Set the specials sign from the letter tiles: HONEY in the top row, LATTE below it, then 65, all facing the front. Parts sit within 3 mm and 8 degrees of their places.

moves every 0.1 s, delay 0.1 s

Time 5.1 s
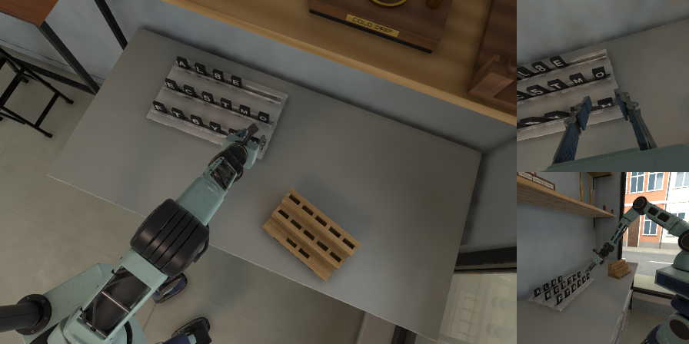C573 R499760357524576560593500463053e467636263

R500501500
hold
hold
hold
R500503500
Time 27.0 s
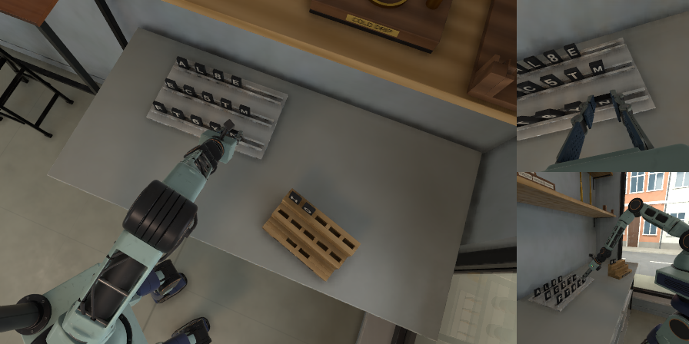C573 R482766363524576560593500463034e462640272

R500495500
R501490500
R502487496
R503487491
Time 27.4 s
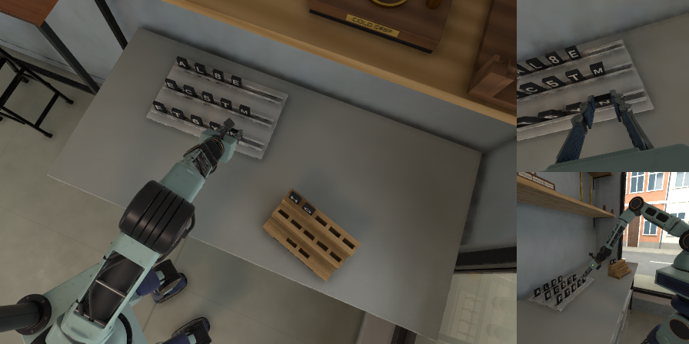C573 R482764363524576560593500463034e461638272

R507486480
R512483470500502500500
R516482461500503500500
R518482457500503500500
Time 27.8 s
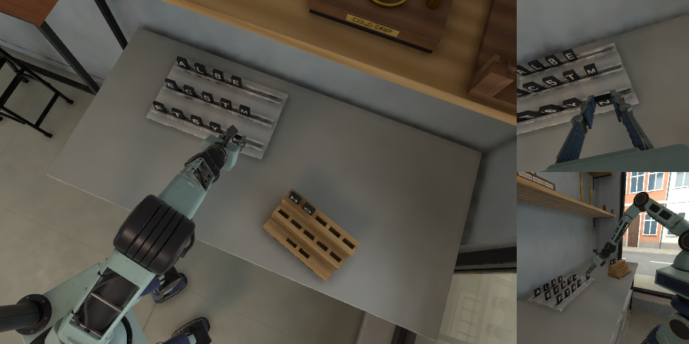C573 R486757353525576560592500461034e462632264

R519482456500504500500
R521483455500505500500
R521484455500505500500
R522484455500505501500
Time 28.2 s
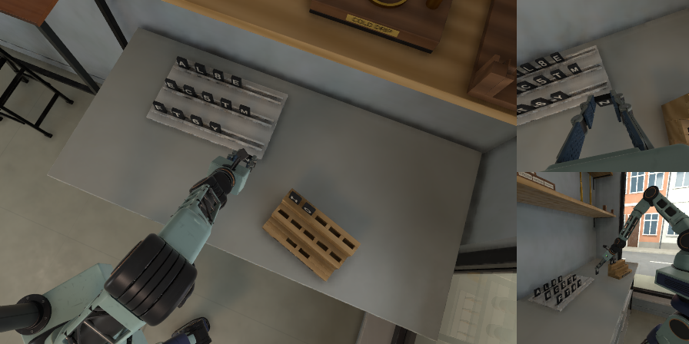C573 R494749333529576558589500455034e465623248

R523484455500505501500
R523485456500506500500
R524486457499506500500
R526486458499506500500
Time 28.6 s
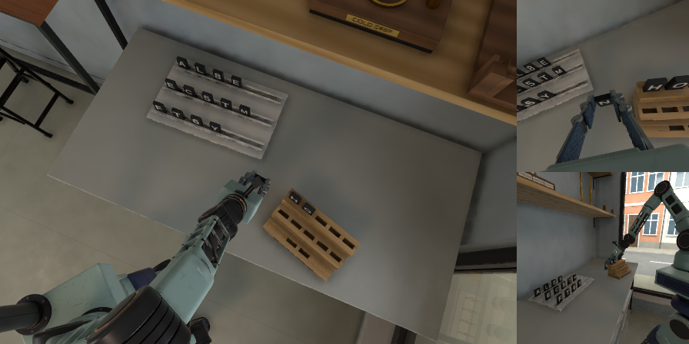C573 R504742313534576556585500448034e465616231

R528486458500505500500
R529487459500505500500
R532488460500505500500
R534490463500505500500
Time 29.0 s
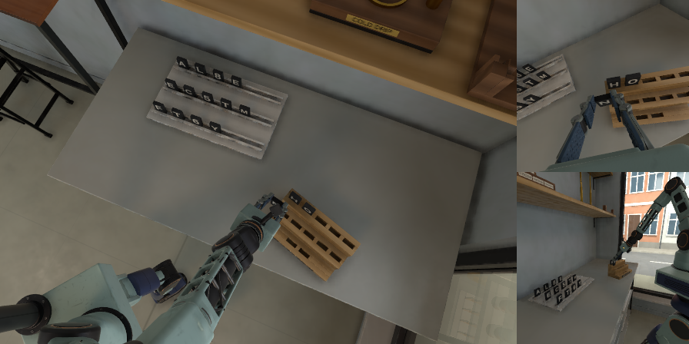C573 R516736295538576552581500441034e462612216

R538493467500505500500
R542495472500504499500
R542500484500504499500
R540504495
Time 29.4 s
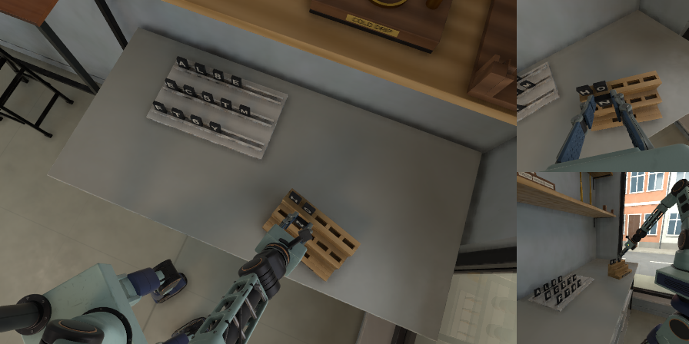C573 R533733281541576550577500436034e464614204

R532507507
R524508512500501499500
R515507512
R509505508
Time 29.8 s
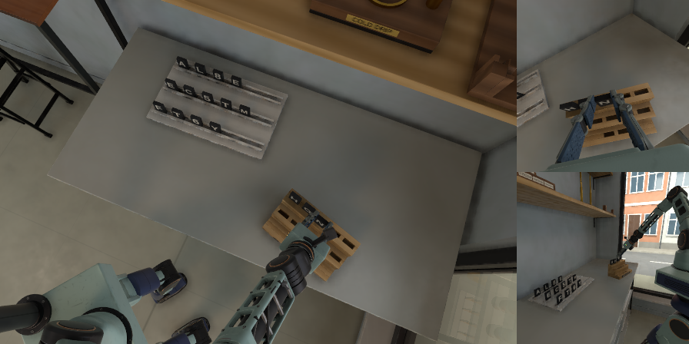C573 R546737284542576549576500435034e471620206

R504502504
R501501501
hold
hold
hold
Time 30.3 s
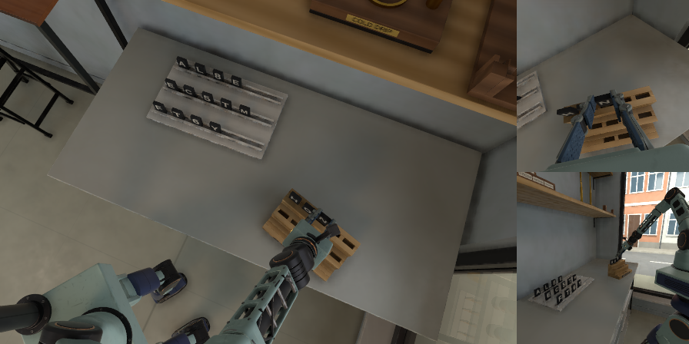C573 R547738285543576549576500434034e473622208

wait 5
R499501499
R499503499
R499504500
R500505500
R500505500
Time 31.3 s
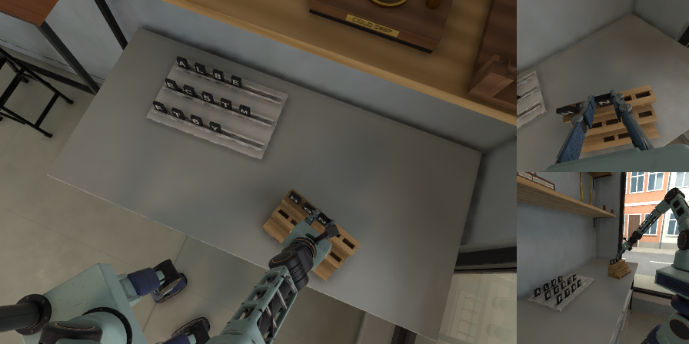C573 R547739285543576549576500435034e474622208

R500505500
R500505500
R500506500
R500506500
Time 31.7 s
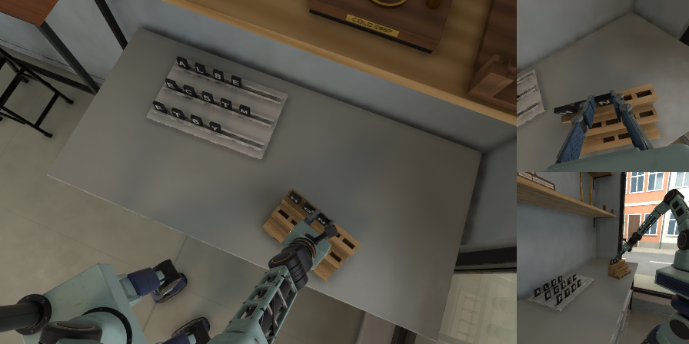C573 R547741285543576549576500435034e475623208

R500504500
R500502500
hold
hold
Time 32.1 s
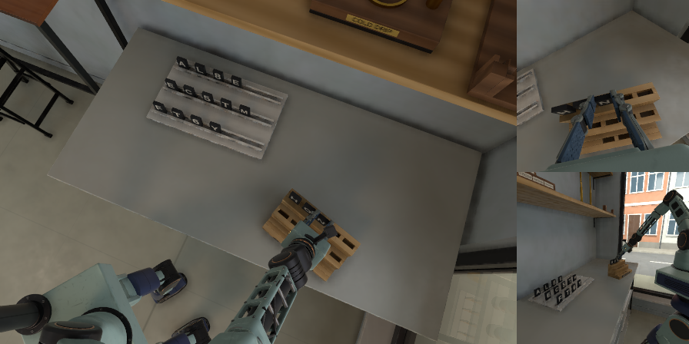C573 R547743285543576549576500435034e476625209

R500500500500500501510
R500500500500500501504
R500500500500500500500
hold
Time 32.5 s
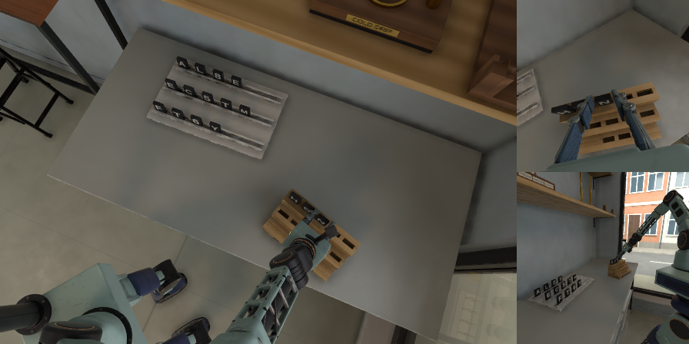C573 R547743285542576549576500434041e476625208

hold
hold
hold
R498496497
R495491494
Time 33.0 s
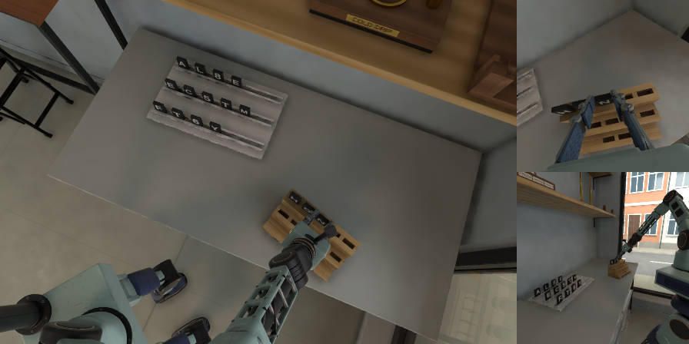C573 R547743285542576549576500435039e476625209

R491487495
R487486499500500500515
R482488513500499500500
R478491526500498500500
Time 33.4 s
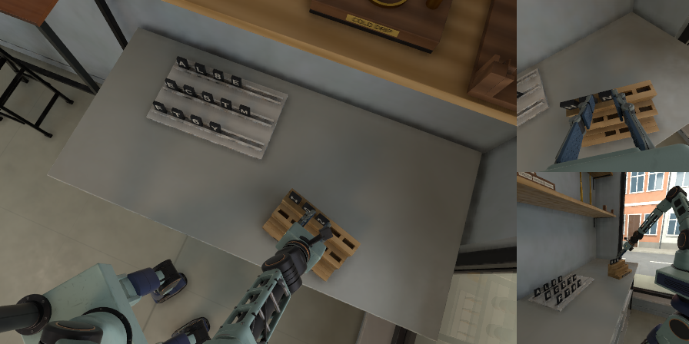C573 R542737284543576549576500434044e472620207

R475496539500497500500
R474499545500497500500
R474501547500497500500
R475502549500497500500
